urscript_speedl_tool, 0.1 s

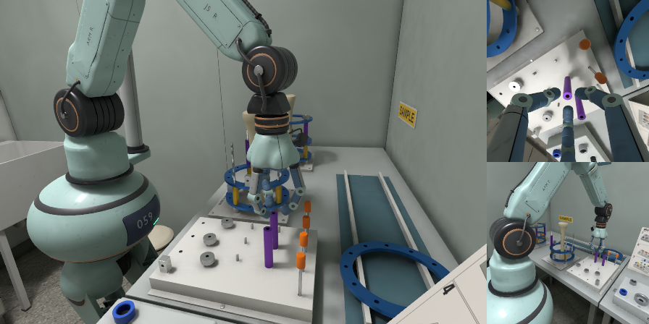R 44 254 456, 0 100 0, 23 0 -97, 27, tips 0 -22 147, 19 11 146, -19 11 146. Base. Camera 349, -2 33 94, 100 6 0

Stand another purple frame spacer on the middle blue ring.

speedl(in_tool([0.001, 0.001, 0.055, 0.00, 0.00, 0.00]), a=5)
rq_move(205)
set_thumb([0.000, 0.000, 0.000])
set_index([0.000, 0.000, 0.000])
set_middle([0.000, 0.000, 0.000])
set_base([0.000, 0.000, 0.00])
